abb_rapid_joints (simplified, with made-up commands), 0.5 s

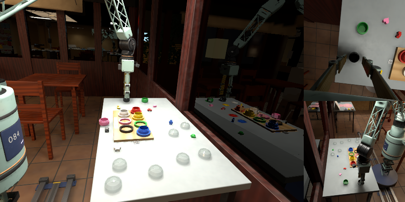R joints -43 48 104 0 29 44, 593 531 52, 0 -1 -100, 0 -100 1, 68. Torso joints 220. Base. Camera 487 -642 385, 23 92 -31, 97 -22 7
MoveAbsJ [-43.4,47.6,103.6,-0.5,29.3,43.9], v10, fine, tool0;
g_MoveTo 67.9;
Set_torso [220.1];
Set_base [0.0,0.0,0.0];

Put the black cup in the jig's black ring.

MoveAbsJ [-43.3,49.1,104.1,0.2,26.4,43.2], v50, fine, tool0;
